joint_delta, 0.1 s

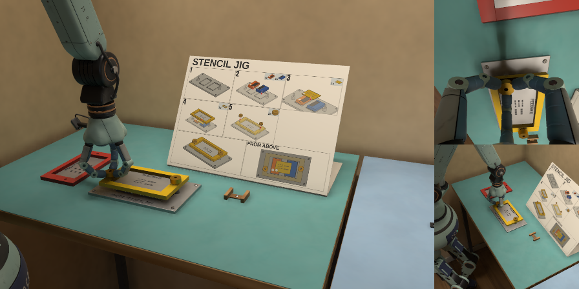R joints -38 17 134 -13 23 40, 256 214 36, 0 0 -100, 99 16 1, 20, tips 0 -18 132, 15 10 132, -15 9 132. Torso joints 269. Base. Camera 187 -675 457, 33 87 -38, 93 -36 -2

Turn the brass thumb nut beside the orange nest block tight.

R500501498505505795485t500507496i487492490m511493492 B500500500
